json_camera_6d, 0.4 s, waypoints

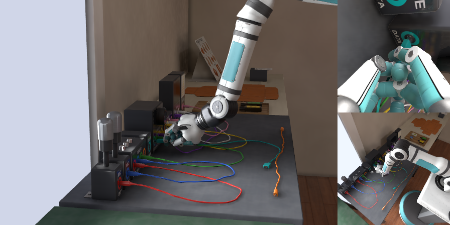R 1 104 1790, -69 48 55, 26 -54 80, 16, tips 0 16 121, 5 -7 143, 2 10 144, 16 -12 100, 23 8 77. Base. Camera 519, 0 -98 -21
{"arm": {"position": [0.001, 0.104, 1.790], "rotation": [-0.679, -0.693, -0.242, 0.264, -0.538, 0.801], "gripper": 0.016, "thumb": [0.000, 0.016, 0.121], "index": [0.005, -0.007, 0.143], "middle": [0.002, 0.010, 0.144], "ring": [0.016, -0.012, 0.100], "little": [0.023, 0.008, 0.077]}, "base": [0.000, 0.000, 0.000]}

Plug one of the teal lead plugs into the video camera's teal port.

{"arm": {"position": [0.000, 0.104, 1.789], "rotation": [-0.678, -0.696, -0.237, 0.264, -0.531, 0.805], "gripper": 0.023, "thumb": [0.000, 0.028, 0.101], "index": [0.007, -0.007, 0.144], "middle": [0.002, 0.010, 0.144], "ring": [0.012, -0.017, 0.093], "little": [0.020, 0.007, 0.094]}, "base": [0.000, 0.000, 0.000]}
